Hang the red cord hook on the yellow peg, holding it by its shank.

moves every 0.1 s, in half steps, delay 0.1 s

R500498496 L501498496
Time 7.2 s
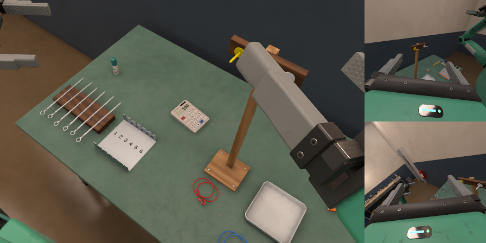C557 R524536293464507593587537531110e613595244 L444581350600507506505505400110e348660337

L508514497502504505500
L519540496504508512500
R501500496 L532568499505512521500
L540586500505516526500
L544596502506518528500
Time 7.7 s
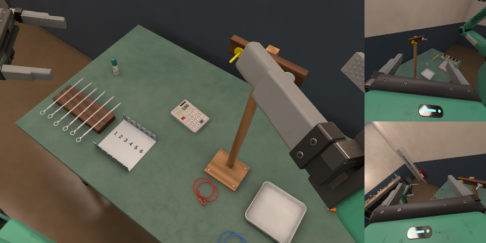C557 R524536293464507593587537531110e613595244 L451597351597522496494508401110e348661337

L545602500506520530500
L545602500508520529500
L545604500507520526496
L544604502505520526500
L542604501506520524488
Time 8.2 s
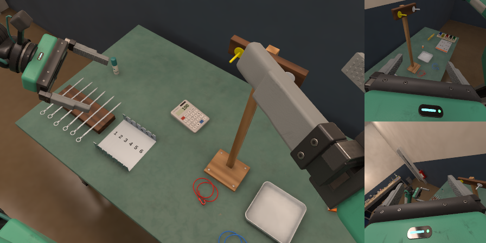C557 R524536293464507593587537531110e613595244 L463624352587545481474510404110e349660338

L542600501507520520500
L545602500506520517479
L543600499504518517500
L543602499503520514482
L545600500502520511500
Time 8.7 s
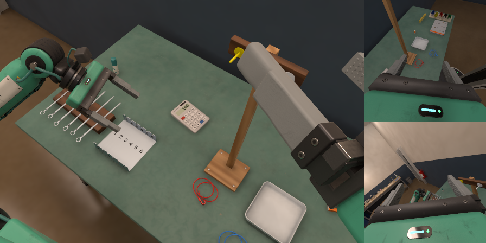C557 R524536293464507593587537531110e613595244 L474651352575558468455509411080e357665342

L545598500503520510491
L545596500503520510500e558550509
L546598498502520507491
L546598498500518506500
L546596498500518504492
